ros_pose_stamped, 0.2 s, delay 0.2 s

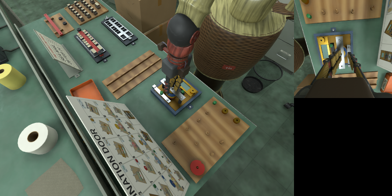R 441 -270 97, 0 0 -100, 78 -62 0, 35. Base. Camera 784 -268 635, -44 -15 -88, -24 97 -4
pose: {position: {x: 0.4409, y: -0.2698, z: 0.0969}, orientation: {x: 0.901, y: 0.433, z: -0.001, w: 0.000}}
gripper: {position: 0.0351}
base: {forward: 0.0000, left: 0.0000, turn_left: 0.000}

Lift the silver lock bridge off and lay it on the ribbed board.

pose: {position: {x: 0.4382, y: -0.2710, z: 0.0963}, orientation: {x: 0.961, y: 0.277, z: -0.002, w: -0.001}}
gripper: {position: 0.0361}
base: {forward: 0.0001, left: -0.0001, turn_left: 0.000}
